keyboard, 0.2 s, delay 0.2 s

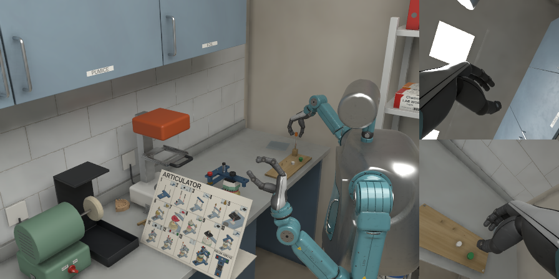R 445 805 2020, 1 100 0, -72 0 70, 34, tips 15 23 125, 24 71 125, 6 72 125. L 130 552 1116, -82 -52 25, -53 84 3, 36, tips 15 -21 124, 24 -72 126, 6 -72 125. Base. Camera 1896, -1 38 92, 100 2 0

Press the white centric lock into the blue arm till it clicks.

R> a2 f42 x6 thumb 0 -2 0
